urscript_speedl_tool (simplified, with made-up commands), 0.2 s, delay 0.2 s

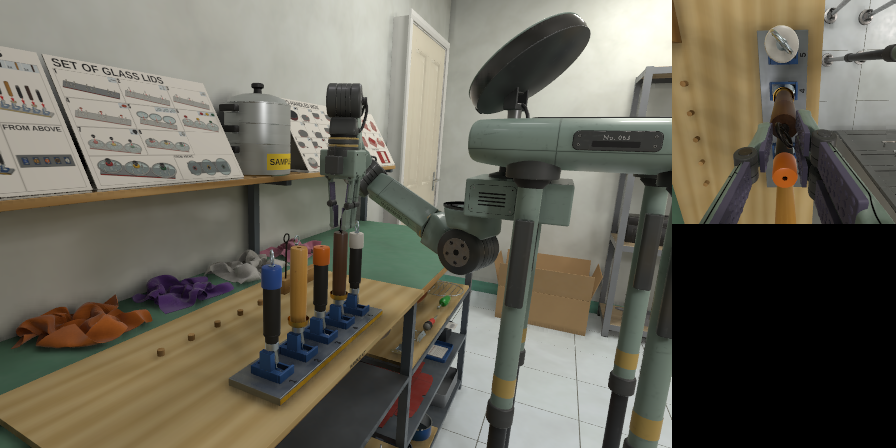R 16 160 857, 0 100 0, 86 0 -50, 22. Base. Camera 427, 1 19 98, 100 -3 0

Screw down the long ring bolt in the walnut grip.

speedl(in_tool([0.000, 0.000, 0.000, 0.00, 0.00, 0.13]), a=5)
rq_move(237)
set_base([0.000, 0.000, 0.00])
